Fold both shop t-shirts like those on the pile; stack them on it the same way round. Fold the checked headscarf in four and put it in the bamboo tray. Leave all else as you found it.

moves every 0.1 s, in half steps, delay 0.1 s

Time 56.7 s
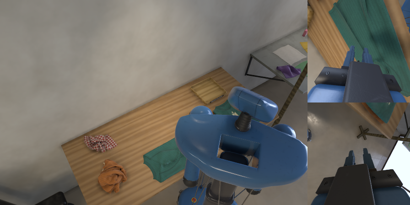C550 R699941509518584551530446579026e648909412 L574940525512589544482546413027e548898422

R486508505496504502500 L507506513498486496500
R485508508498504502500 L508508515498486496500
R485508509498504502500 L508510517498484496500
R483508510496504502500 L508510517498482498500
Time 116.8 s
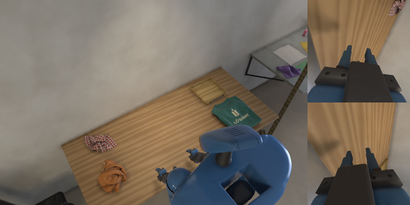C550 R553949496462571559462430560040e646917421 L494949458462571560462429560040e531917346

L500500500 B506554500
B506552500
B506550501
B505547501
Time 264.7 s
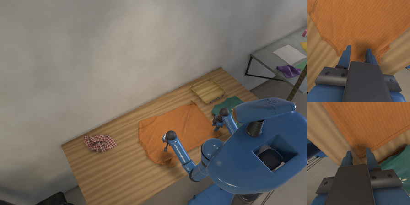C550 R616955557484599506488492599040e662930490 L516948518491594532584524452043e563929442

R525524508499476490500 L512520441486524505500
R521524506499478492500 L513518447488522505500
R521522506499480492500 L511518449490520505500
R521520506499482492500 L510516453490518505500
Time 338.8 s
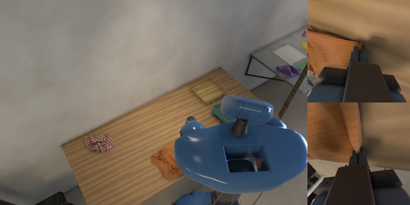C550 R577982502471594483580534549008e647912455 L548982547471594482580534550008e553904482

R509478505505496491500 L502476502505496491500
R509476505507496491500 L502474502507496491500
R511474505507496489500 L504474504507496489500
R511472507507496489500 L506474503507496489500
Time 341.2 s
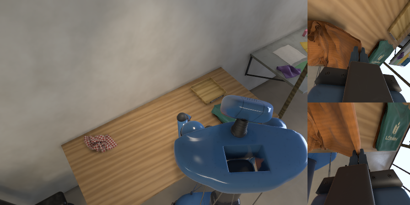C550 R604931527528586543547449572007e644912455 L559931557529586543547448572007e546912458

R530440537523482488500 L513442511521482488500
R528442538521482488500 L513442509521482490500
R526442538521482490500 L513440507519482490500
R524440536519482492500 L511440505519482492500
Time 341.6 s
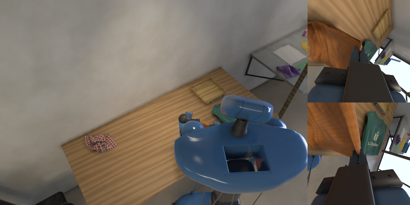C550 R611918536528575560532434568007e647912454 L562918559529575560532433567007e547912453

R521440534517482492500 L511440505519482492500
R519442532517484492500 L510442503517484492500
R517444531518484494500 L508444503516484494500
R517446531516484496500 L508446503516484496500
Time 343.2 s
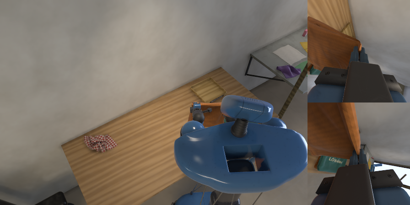C550 R623877559503545589501411545007e646911461 L569877561503545589502410544007e551912459

R503472512506492499500 L504474500506492499500
R505474512506492499500 L504476500504492500500
R503484506 L502484498502496500500
hold
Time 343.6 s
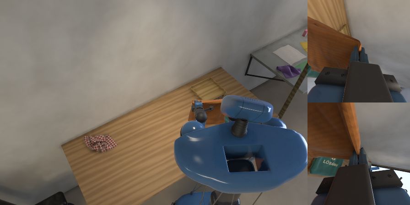C550 R623871562497541591498409541007e646911465 L570871561498541591499409541007e554911462

hold
hold
hold
hold
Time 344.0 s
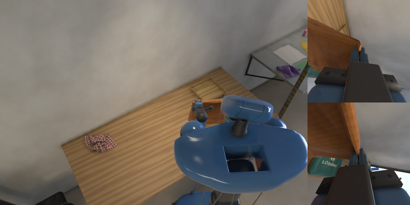C550 R623871563497541591498409541007e646910466 L570871561498541591499409541007e554911463

hold
hold
hold
hold
R500498500
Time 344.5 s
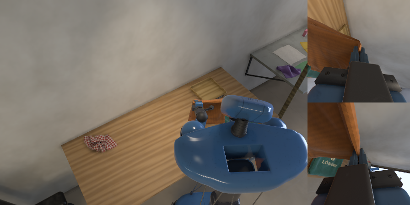C550 R623871563497541591498409541007e646910465 L570871561498541591499409541007e554911463

hold
hold
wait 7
B500498501
B500494503
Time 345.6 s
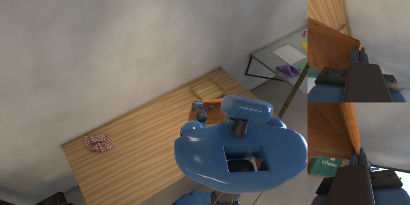C550 R623871563497541591498409541007e646910466 L570871561498541591499409541007e554911463

L502498500 B500488506
B501482508
B501477511
B501473513
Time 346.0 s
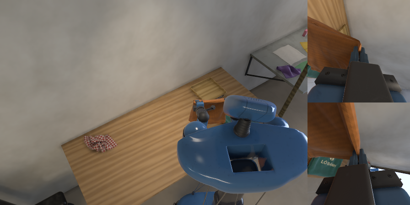C550 R626870563495541591497409541007e650910467 L572871561496541591498409541007e558911463

B501468515
B501463518
B501459520
B501455522
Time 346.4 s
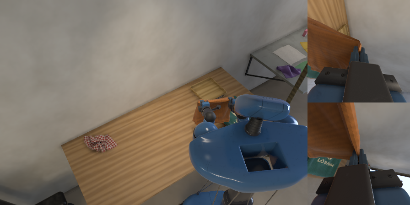C550 R635870566490541591495409540007e666910471 L582871560490541591495409541007e575911461

B502451524
B502448525
B502446526
B502443527
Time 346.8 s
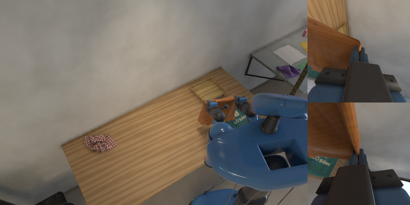C550 R646870569484541590492409540007e680910476 L593871560484541590493409541007e589911461

B503441529
B503440530
B503438530
B502438530
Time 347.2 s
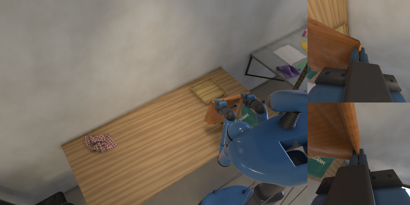C550 R659870575476541588489409539007e701910484 L607871561476541588489409540007e612911462

B502438530
B503438530
B503439530
B502440529
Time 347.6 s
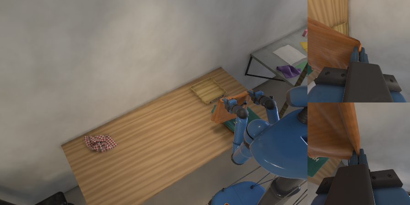C550 R673870582468541585485409538007e722910496 L623870563468541586486409538007e636911465

B502442528
B503444527
B502447526
B502450524
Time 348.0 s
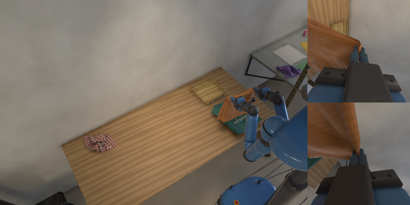C550 R686870591460541582482409536007e746910511 L638871567460541582482409537007e663911471

B502454522
B502457521
B501461519
B501465517
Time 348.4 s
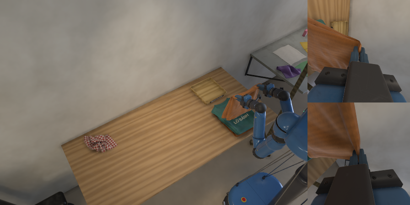C550 R693871597455541579480409535007e756910519 L647871570456541580480409536007e676911475

B500470514
B500475512
B500481510
B501486507
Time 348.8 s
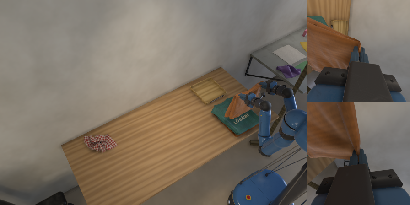C550 R699871601452541577478409534007e765910527 L653871573452541578479409535007e687911479

B501491504
hold
hold
hold
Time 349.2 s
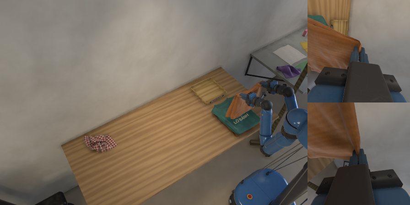C550 R700871603451541577478409534007e768910530 L654871574451541577478409535007e691911481

hold
hold
hold
hold
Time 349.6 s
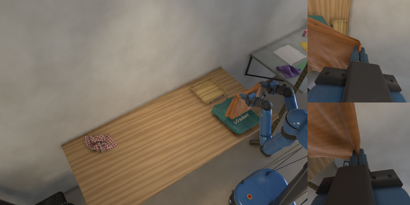C550 R699870602451541577478409534007e768910530 L654871573452541577478409535007e690911481

L500500500
hold
hold
hold
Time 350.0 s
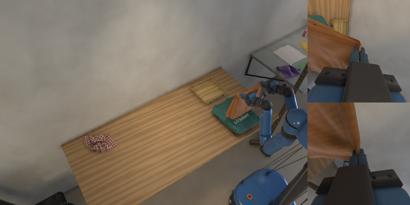C550 R699871602451541577478409534007e768910530 L654871574452541577478409535007e690911481

R495500511 L495498511
R488500523 L488498523502500500500
R485500532502500502500 L483500532
R481498536 L479502536502500502500
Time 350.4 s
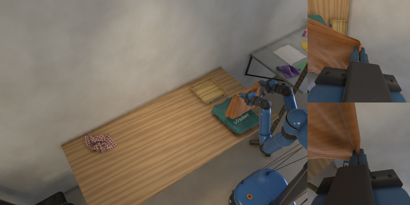C550 R698871605451540577478409534007e767910531 L652871577452541577478409534007e690910483

R478500542502500500500 L478498542
R474498547504500502500 L476498546502500502500
R471498555 L471498555504500502500
R468498561504500502500 L468498563504500502500
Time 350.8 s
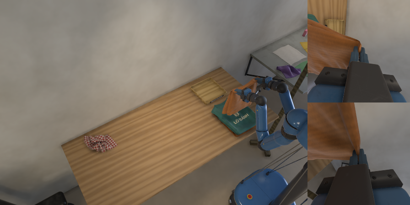C550 R692871615450538578479408532007e763908536 L647871587451539578480408533007e688908489

R464498568504502502500 L464498568504500502500
R463500572504502504500 L463500572504500502500
R463500572 L461500574504500502500
R463498572504500502500 L463498572506500501500
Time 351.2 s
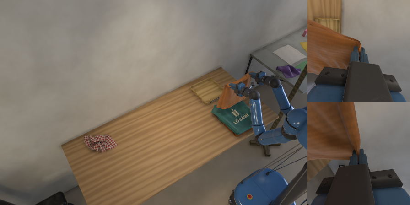C550 R684871631451536579481407530007e757905543 L639871602451536579481407531007e684904498

R464496568504500502500 L464498568506500501500
R468498561504500502500 L468498563504500502500
R471498555504500502500 L471498557504500502500
R475498551504500502500 L475498549504500502500
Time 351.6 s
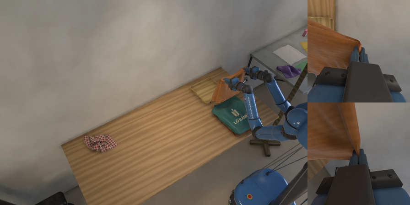C550 R676871646450533580482406528007e751899552 L631871618450533580482406528007e680899508

R478498542 L478498542
R481498534502500502500 L481496536502500502500
R483498530 L485496530
R486498525502500502500 L488498523
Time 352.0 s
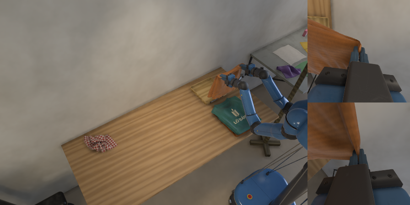C550 R671871655450532581483405527007e748895558 L626871627450532580483405527007e677894514

R493496513 L493498513502500500500
R500498502 L498498504
hold
hold
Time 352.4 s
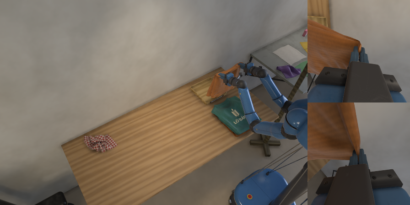C550 R670871658450531581484405526007e746893560 L624871630450531580483405527007e676892516

hold
hold
hold
hold
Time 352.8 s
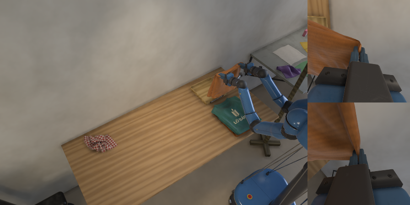C550 R670871658450531581484405526007e746893560 L625871630450531580483405527007e676892516

hold
hold
hold
hold
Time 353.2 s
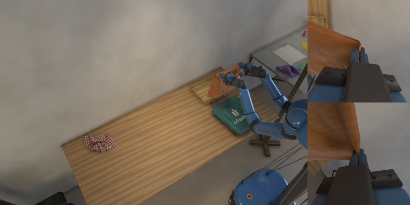C550 R670871658450531581484405526007e746893560 L625871630450531580483405527007e676892516

hold
hold
hold
hold
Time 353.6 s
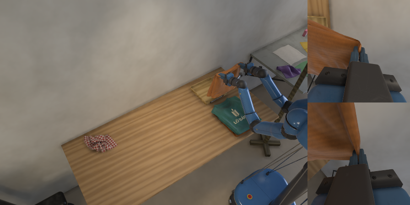C550 R670871658450531581484405526007e746893560 L625871630450531580483405527007e676892516

hold
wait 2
R500506500e500508500 L500506498e500508498
R500520500e500522500 L500520498e500522498
R500534498e500536500 L500534500e500536498
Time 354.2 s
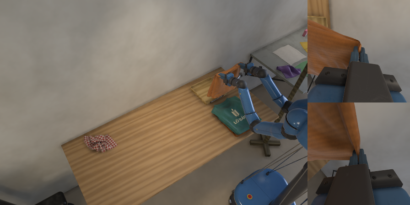C550 R670871658450531581484405526007e746893560 L625871629450531580483405526007e676893516

R500542498e502542498 L500542500e500542498
R500540500e500542500 L500540500e500542498
R500530500e500534502 L500528500e500536500
R502512500e500518502 L502512498e500518500
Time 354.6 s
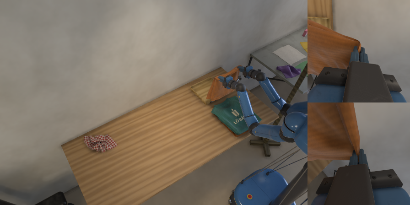C550 R670880658450531581484405526007e746902560 L624880630450531580483405527007e676901516

L502500498
hold
hold
R500500498
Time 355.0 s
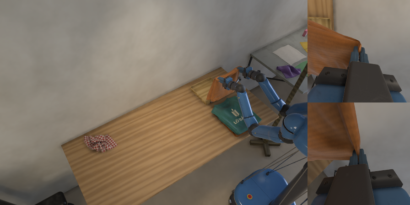C550 R670882658450531581484405526007e746904560 L625882630450531580483405526007e676903516

hold
hold
R505506493 L503506494
R509514487500500500500 L509514485
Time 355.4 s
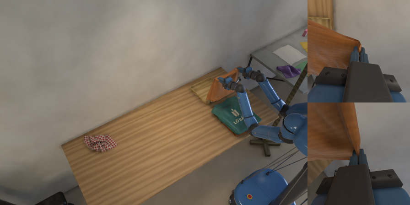C550 R670882658450531581484405526007e746904560 L625882629450531580483405527007e676903516

R510518483 L512518483500500500500
R512516481500500500500 L512518483
R512520481498500498500 L512518481500500498500
R512522481 L512522479498500498500
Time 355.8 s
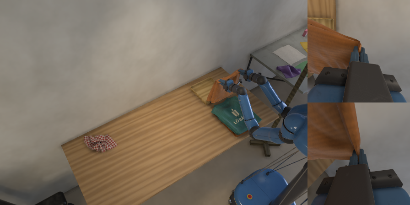C550 R673886654450532581483405527007e749907557 L627886626450532580483405527007e677906513

R514524479 L514524479
R516528476500500498500 L516528476498500498500
R518530474498500498500 L516528474
R517530472 L517532470
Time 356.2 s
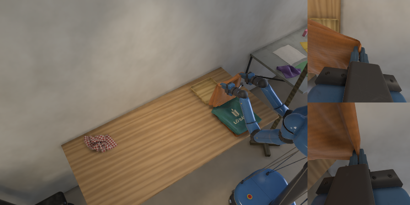C550 R676892649451534580482406528007e752911552 L630892621450534580482406529007e679910508

R519534468498500500500 L519534468498500500500
R521538466498500498500 L521536466498500498500
R523540464 L523540464
R524542459498500498500 L524544461498500498500
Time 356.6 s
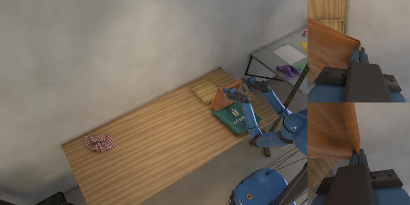C550 R680900642451536580481407530007e758915546 L634900614451535579481406530007e683915500

R526546457 L526546459
R526548457 L526546455498500498500
R528550455498500498500 L528548453
R528550453 L530550455498500498500
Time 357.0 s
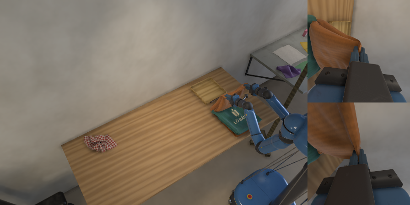C550 R686911633451537579481407532007e766920537 L640911605451538579480407532007e687919489

R530552453498500498500 L530554453
R530554453 L529554451498500498500
R530554453498500498500 L529554451
R529554451 L530554453498500498500
